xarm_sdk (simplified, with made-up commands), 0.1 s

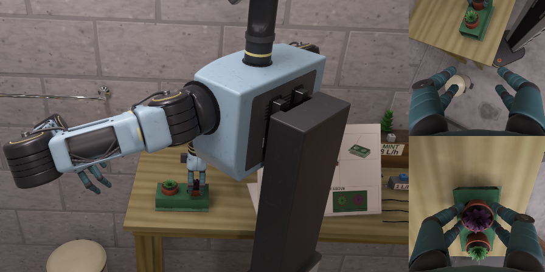R 290 -56 66, 0 0 -100, -71 70 0, 43, tips 19 -28 131, 19 31 131, -19 32 131, -19 -30 131. L 413 224 172, -12 -48 -87, -90 42 -11, 70, tips 19 43 131, 19 -43 131, -19 -43 131, -19 43 131. Base. Camera -484 728 927, 59 -62 -52, -71 -71 4
right.set_servo_cartesian([290.1, -56.5, 65.7, 179.8, 0.1, -134.5])
right.set_gripper_position(324)
right.move_thumb(18.9, -28.3, 131.1)
right.move_index(18.6, 30.5, 131.4)
right.move_middle(-18.6, 31.6, 131.2)
right.move_ring(-18.6, -29.8, 131.3)
left.set_servo_cartesian([413.3, 224.0, 171.9, -172.6, -28.9, -118.5])
left.set_gripper_position(530)
left.move_thumb(18.6, 42.9, 131.1)
left.move_index(18.6, -43.0, 131.1)
left.move_middle(-18.6, -42.6, 131.0)
left.move_ring(-18.6, 43.3, 130.9)
base.move(0.0, 0.0, 0.0)

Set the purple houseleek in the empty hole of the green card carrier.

right.set_servo_cartesian([290.2, -55.9, 89.3, 179.8, 0.0, -134.5])
right.set_gripper_position(388)
right.move_thumb(18.9, -33.3, 131.1)
right.move_index(18.6, 35.5, 131.4)
right.move_middle(-18.6, 36.6, 131.2)
right.move_ring(-18.6, -34.9, 131.3)
left.set_servo_cartesian([413.3, 224.0, 172.0, -172.6, -28.9, -118.5])
left.set_gripper_position(532)
left.move_thumb(18.6, 43.4, 130.7)
left.move_index(18.6, -43.1, 131.0)
left.move_middle(-18.6, -43.0, 131.0)
left.move_ring(-18.6, 43.5, 130.7)
base.move(-0.1, 0.0, 0.0)
